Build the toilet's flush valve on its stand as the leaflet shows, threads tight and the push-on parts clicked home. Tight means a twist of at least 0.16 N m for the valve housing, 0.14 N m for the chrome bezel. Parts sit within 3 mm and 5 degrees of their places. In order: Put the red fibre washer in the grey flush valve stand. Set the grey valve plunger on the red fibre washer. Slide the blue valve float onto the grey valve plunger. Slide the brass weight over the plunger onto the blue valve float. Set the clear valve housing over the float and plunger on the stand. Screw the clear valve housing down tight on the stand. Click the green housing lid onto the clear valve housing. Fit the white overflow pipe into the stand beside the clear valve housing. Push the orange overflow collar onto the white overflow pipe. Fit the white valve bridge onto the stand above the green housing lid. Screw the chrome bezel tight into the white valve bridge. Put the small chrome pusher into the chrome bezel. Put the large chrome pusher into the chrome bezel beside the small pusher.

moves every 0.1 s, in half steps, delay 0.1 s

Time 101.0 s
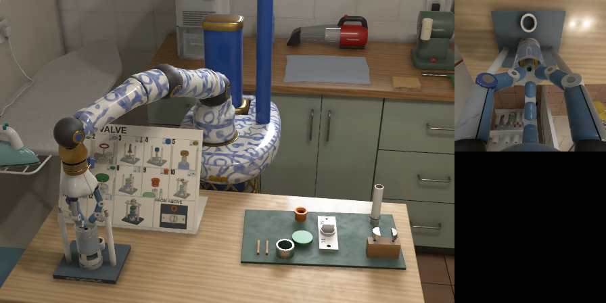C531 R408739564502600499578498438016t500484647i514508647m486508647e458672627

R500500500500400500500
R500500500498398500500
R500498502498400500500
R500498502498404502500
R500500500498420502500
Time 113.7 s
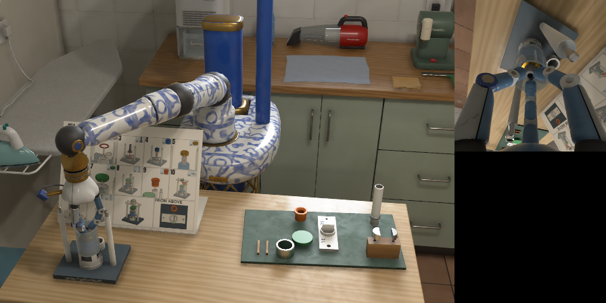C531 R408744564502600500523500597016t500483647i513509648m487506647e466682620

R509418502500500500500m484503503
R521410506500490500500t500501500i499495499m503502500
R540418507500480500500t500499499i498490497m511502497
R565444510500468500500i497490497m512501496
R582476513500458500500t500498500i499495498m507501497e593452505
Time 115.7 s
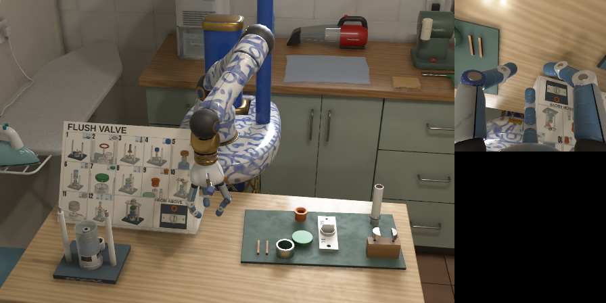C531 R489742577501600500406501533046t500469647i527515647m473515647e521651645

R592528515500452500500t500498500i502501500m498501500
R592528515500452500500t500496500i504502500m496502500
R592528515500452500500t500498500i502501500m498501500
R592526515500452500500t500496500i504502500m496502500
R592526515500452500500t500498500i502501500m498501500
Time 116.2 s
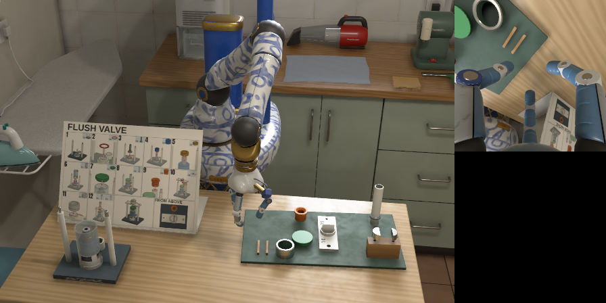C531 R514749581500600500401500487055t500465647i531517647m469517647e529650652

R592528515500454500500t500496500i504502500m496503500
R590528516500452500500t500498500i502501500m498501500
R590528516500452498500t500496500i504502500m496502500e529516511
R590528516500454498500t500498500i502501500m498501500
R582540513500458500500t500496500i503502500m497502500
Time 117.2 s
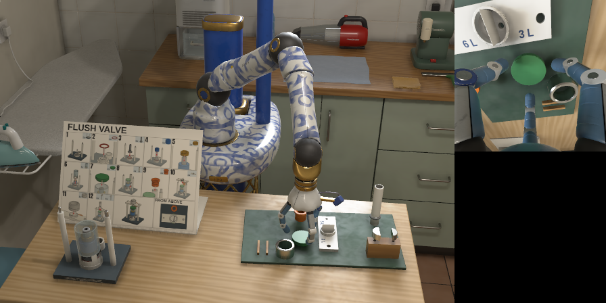C531 R551768587500600500430500429070t500457647i537521647m463521647e542660654

hold
hold
hold
R498508502
R499516504
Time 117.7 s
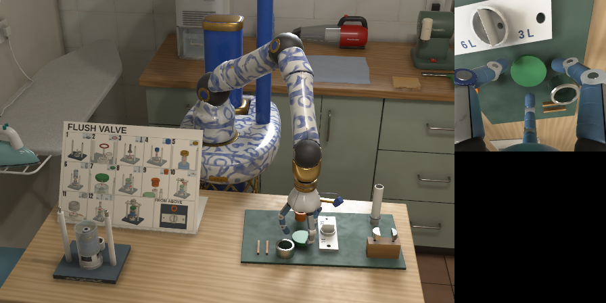C531 R551769587500600500430500429070t500457647i537521647m463521647e542660654

R501520504
R500518502
R500510500
hold
hold
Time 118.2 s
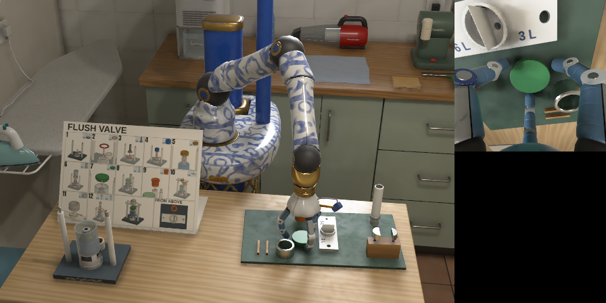C531 R551773588500600500430500429070t500457647i537521647m463521647e543662653

R502500502t500503500i497499500m503499500
R502502502t500505500i495498500m505498500
Rt500505500m505497500
Rt500505500i495497500m505497500
Rt500505500i495497500m505497500
Rt500505500i495497500m505497500
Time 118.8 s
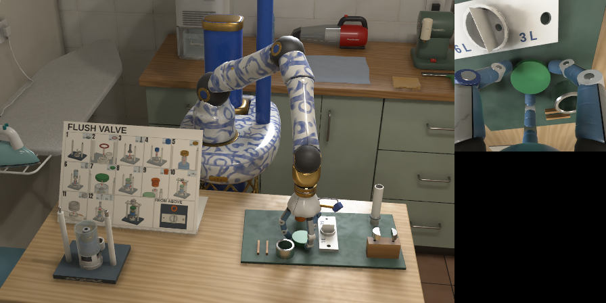C531 R551773588500600500430500429058t500463647i532519647m468518647e543662653

R500498500t500502500i500500499m501500500
R500494500t500513496i483490494m517490494
R500480500t500526490i468481484m532481483
R498462500t500534483i458476473m542476472
R487438498500502500500
R473424497500508500500
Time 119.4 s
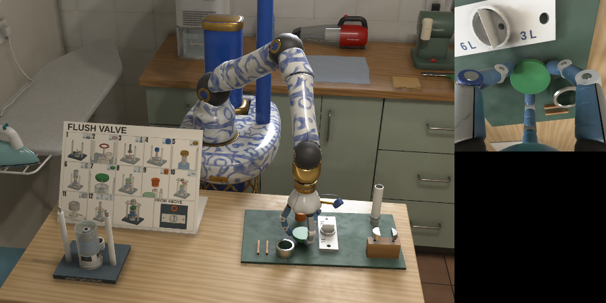C531 R551769588500600500430500429051t500467646i530517646m471516646e542660654

R448426492500516500500
R424438488500522500500t500531485e471468507
R410454484502526500500
R401466484502528502500
R399470480500528502500
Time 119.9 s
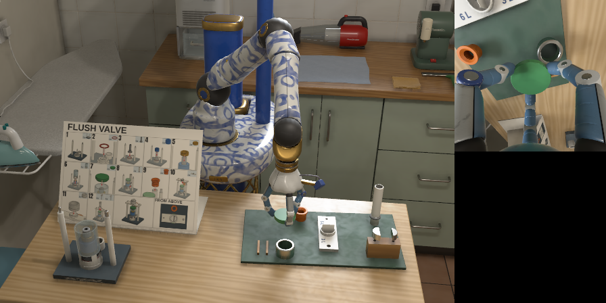C531 R538753586501600500421500439051t500468646i530517646m471517646e534650657

R397472483500530502500
R397472483500530500500
R397472483500530500500e472496481
R397470483500530502500
R399470482500528502500
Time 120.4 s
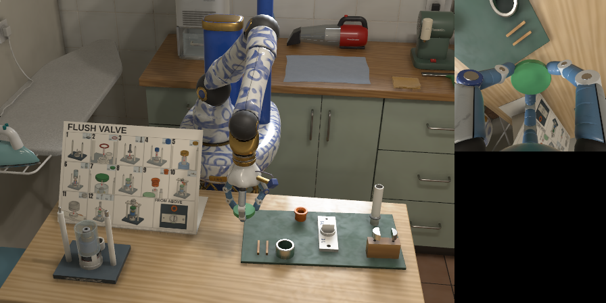C531 R508744580501600500406501465051t500468646i530517646m471517646e524647652

R397472483500530502500
R397472483500530500500
R399472482500530500500
R399472482500530502500
R399472484500528502500e463518466
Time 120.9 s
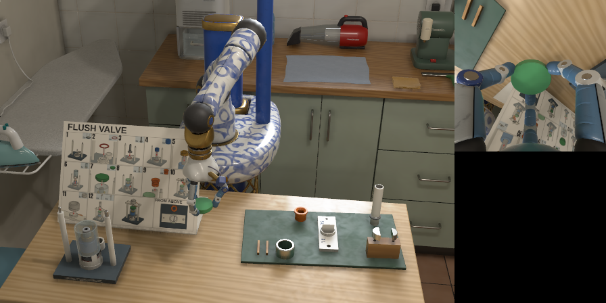C531 R480736576501600500400501493051t500468646i530517646m471517646e514648645

R399472484500528500500e459520465
R399472484500530500500
R397472483498530500500i459478473m541477473
R397472483498528500500
R399472484500530502500
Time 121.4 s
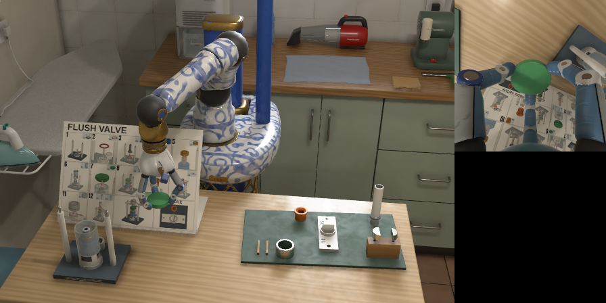C531 R453728571501600500402500521051t500468646i530517646m471517646e501653635

R399472484500530502500
R399474482498530500500
R399480482498528500500
R403490484498528500500
R414516486498526500500
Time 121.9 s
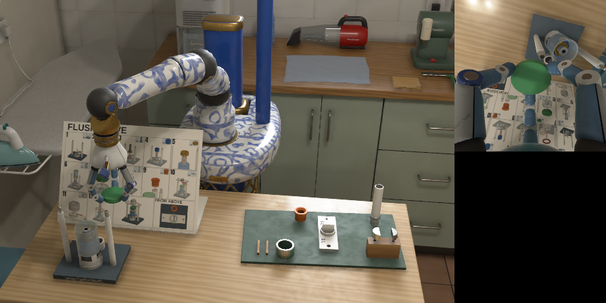C531 R425721566500600501412500547051t500468645i529518646m471517646e479663627

R426544487498520500500m542478473
R453566490498514500500
R475572495
R491560496498502500500e508524486
R498544498
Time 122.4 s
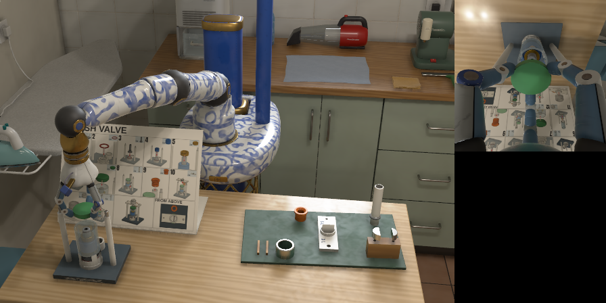C531 R408733564500600500421500561051t500468645i529518646m471517646e463675624

R502522500
R502506500
hold
hold
R498506502502500502500
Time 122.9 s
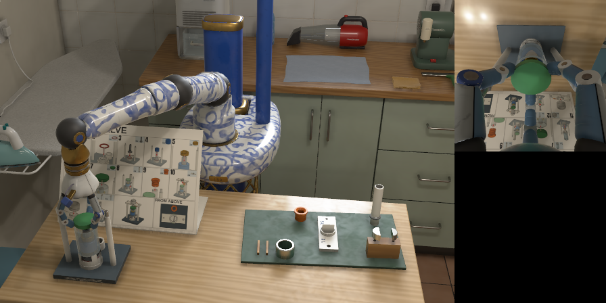C531 R408739563500600500421500562051t500468645i529518646m471517646e465677622

R498510502
R498512500
R500510500
R500510500
R500508500
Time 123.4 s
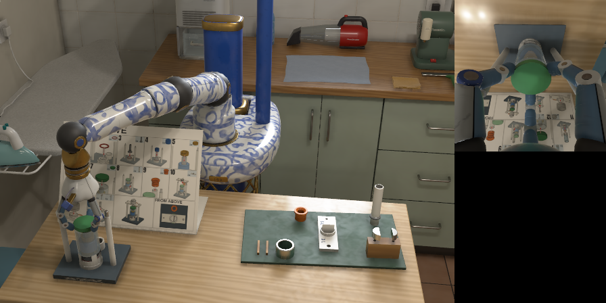C531 R408742564500600501421499562051t500468645i529518646m471517646e465679621

R500506500
R500502500
Ri458478474m542478473
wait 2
R500508500
R500514500
R500520500
R500524500
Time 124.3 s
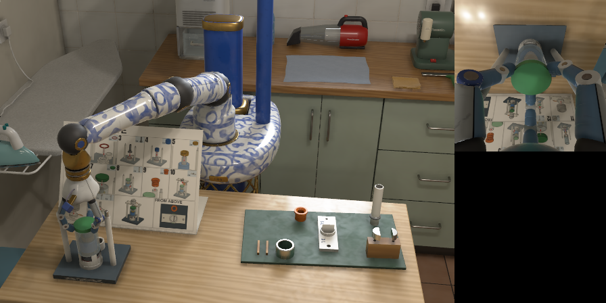C531 R408743564499600501421499561051t500468645i529518646m471518646e465679621

Rt500531485i460476474m540476474
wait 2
R500512500
R500504500
R500502500
R500500500
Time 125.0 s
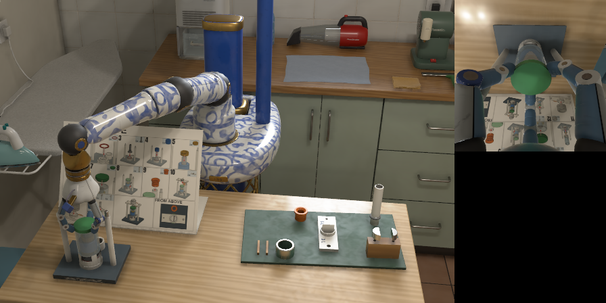C531 R408743564499600501421499562051t500468645i530517646m471517646e465679621

hold
R500500500
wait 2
Rt500517494i477487491m523487491
R500502500t500501500i499500500m501500500
Rt500499500i501500500m499500500
Rt500499500i501500500m499500500
Rt500499500i501500500m499500500
R500498500t500498500i501501500m499501500
R500482500t500493500i505503500m495503500
R502462502t500492501i505503500m495503500
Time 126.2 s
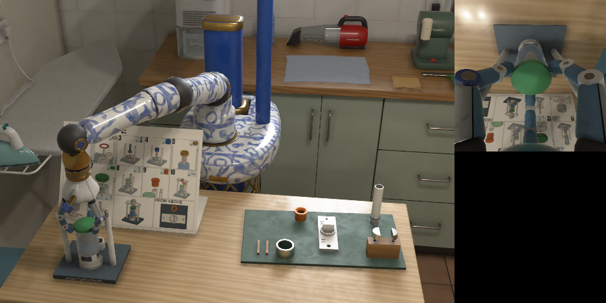C531 R408743564500600501421499562057t500465646i532519646m468518647e465679621

R509436504t500495501i503502500
R520422510500496500500t500499501m499500500
R546430520500492500500t500501500i499500500
R573450529502488500500i500499500
R590474536502486500500t500504499i495497499m505497499e602436522
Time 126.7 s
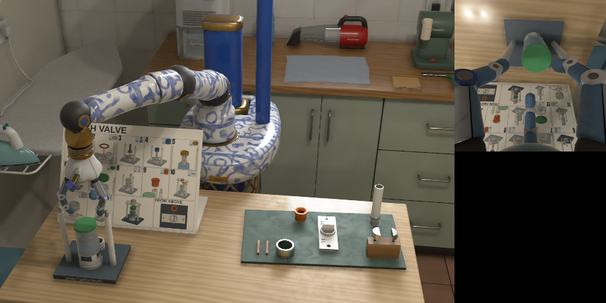C531 R413728566499600500419499559068t500458647i536521646m464521647e470670624

R599496538500484500500t500502500i498499500m502499500
R603506538502484500500t500503500i496498500m504498500
R604506533502484500500t500507499i492495499m508495499
R607506529502482500500t500500501i500500501m500500501
R608508524502482500500t500500501i501500500m499500500
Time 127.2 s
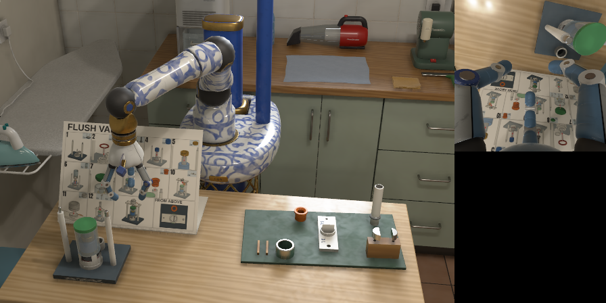C531 R437725574499600500412499548060t500462646i533519646m467519646e496653634

R608508523502484500500t500498501i503502501m497502501e565476545
R608506521502484498500i501500500m499501500e559480544
R608506521502482498500
R608506521502482500500t500502500i499499500m501499500
R608508521502484500500t500501500m501499500
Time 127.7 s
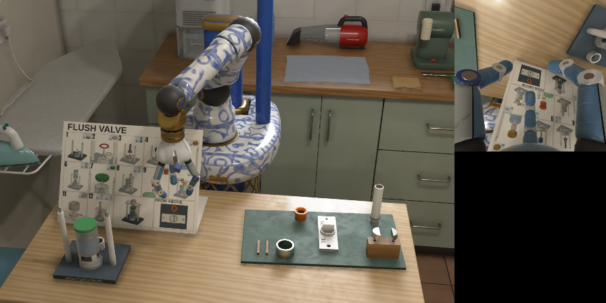C531 R469727581500600500405500531058t500463647i532518647m468519647e513645647

R608508521502484498500t500502500i498499500m502499500
R606506521500484498500
R606506523500484500500t500502500i498499500m502499500
R608506523502484500500e536498538
R608508521502482498500t500502500i498499500m502499500e535502534
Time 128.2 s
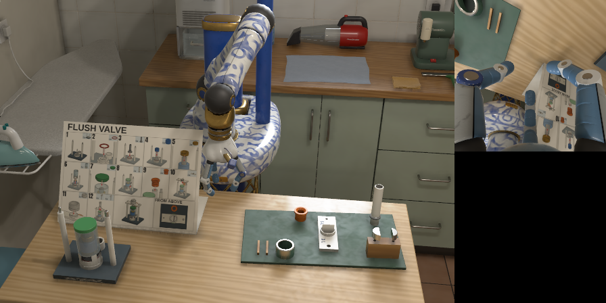C531 R498729587499600500401499516054t500465647i530517647m470517647e523641661

R608508521500482498500
R608506521500484498500
R608506521502484498500i499500500
R608508521502482498500t500502500i498499500m502499500
R608508523500482498500t500504499i496498499m504497499
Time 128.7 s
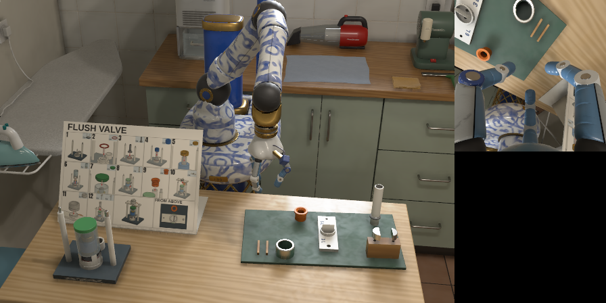C531 R527731593499600500400499500050t500467647i528516646m472516647e531642669

R608506523500484500500t500502500i499499500m502499500
R608506523500484500500i499500500e537520515
R608508521500482498500t500501500i499500500e537522513
R606508521500482498500t500501500i499500500m501500500e534524510
R606506523500484498500t500502500i499499500m502499500e532526506
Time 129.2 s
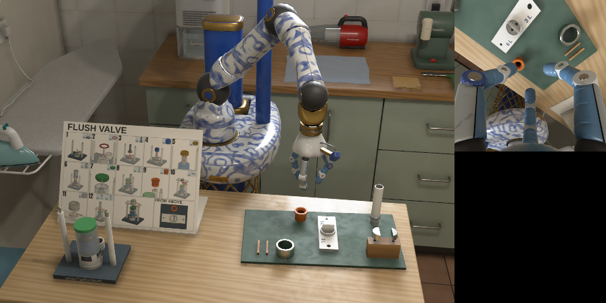C531 R556733598499600500401499484044t500470647i526515646m474515647e540646674

R608506523500484498500t500503499i497498499m504498499e533530504
R606508523500482498500t500502500i499499500m501499500e535534500
R606508523500482498500t500503499i498499499m503498499e534538498
R606508523500484498500t500506498i494496498m507496498e533542494
R601506520500484498500t500501500i500500501m501500500e532544488
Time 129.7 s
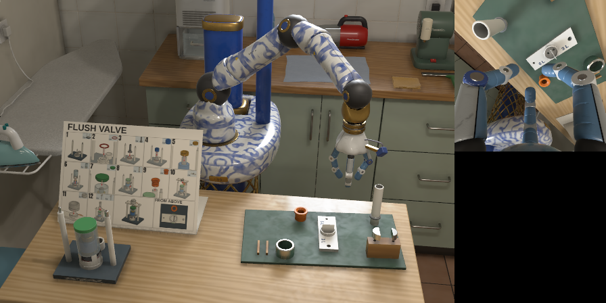C531 R585735604499600500405499468038t500473646i524514646m477514646e550655675

R589508518500486498500t500503499i496497499m504497498
R561516513500490498500t500497502i502501502m497502502
R532522506500494498500t500497501
R513516502
Ri501501500
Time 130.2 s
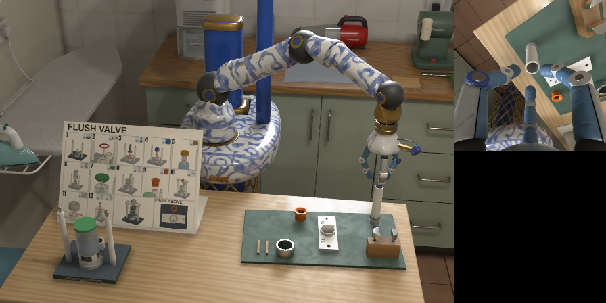C531 R605739608499600500409499458035t500474646i522512646m478513646e557666672

Rm499500500
hold
hold
hold
R497508494
R494516491
